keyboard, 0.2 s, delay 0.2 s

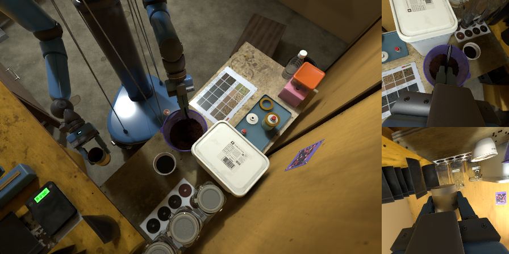R -339 785 161, 61 27 -74, 77 0 64, 54. L -26 752 334, 18 77 -62, -96 0 -28, 6. Base. Camera 952, 0 94 33, 100 0 0

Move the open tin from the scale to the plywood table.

R> d20 r6 w19 q8 x9 L> x6
